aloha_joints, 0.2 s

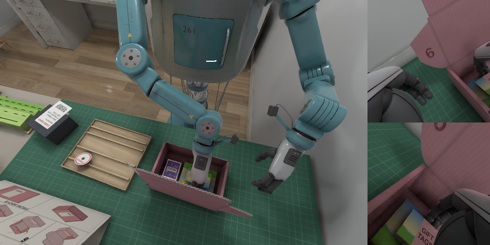R joints 67 -7 -90 58 27 -73 86, 544 64 30, 0 0 -100, 99 -15 0, 46, tips 15 16 124, 21 77 125, 4 77 125. L joints 32 37 -22 105 45 -75 25, 519 230 130, -3 -24 -97, -99 14 0, 59, tips 15 -9 124, 21 -84 125, 4 -84 125. Torso joints 378. Base. Camera 688 26 630, -51 -7 -86, -16 99 1
[0.554, 0.651, -0.380, 1.837, 0.786, -1.303, 0.441, 0.62, 0.015, -0.009, 0.124, 0.021, -0.084, 0.125, 0.004, -0.084, 0.125, 1.166, -0.122, -1.565, 1.009, 0.467, -1.266, 1.493, 0.48, 0.015, 0.016, 0.124, 0.021, 0.077, 0.125, 0.004, 0.077, 0.125, 0.378, 0.000, 0.000, 0.000]

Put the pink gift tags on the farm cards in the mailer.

[0.553, 0.651, -0.380, 1.837, 0.786, -1.303, 0.440, 0.62, 0.015, -0.009, 0.124, 0.021, -0.084, 0.125, 0.004, -0.084, 0.125, 1.166, -0.122, -1.565, 1.011, 0.467, -1.267, 1.493, 0.33, 0.014, 0.016, 0.124, 0.021, 0.076, 0.125, 0.004, 0.076, 0.125, 0.378, 0.000, 0.000, 0.000]
